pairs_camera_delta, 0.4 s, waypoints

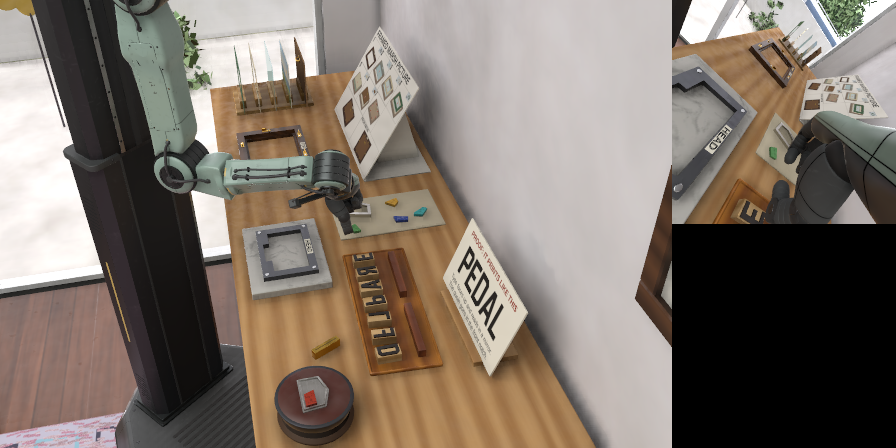R 28 -3 1711, 29 75 60, -9 -60 79, 15, tips 23 32 128, 23 81 130, 8 52 90, -13 48 80. Base. Camera 1979, -4 -80 -60

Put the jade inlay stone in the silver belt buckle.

position x=+13 y=-27 z=+80 rotation rx=-2.8 ry=-16.7 rz=-1.7 grip=+1 thumb thumb_x=+0 thumb_y=+0 thumb_z=+0 index index_x=+0 index_y=+0 index_z=+0 middle middle_x=+0 middle_y=+0 middle_z=+0 ring ring_x=+0 ring_y=+0 ring_z=-1 | base forward=+0 left=+0 turn_left=+0.0
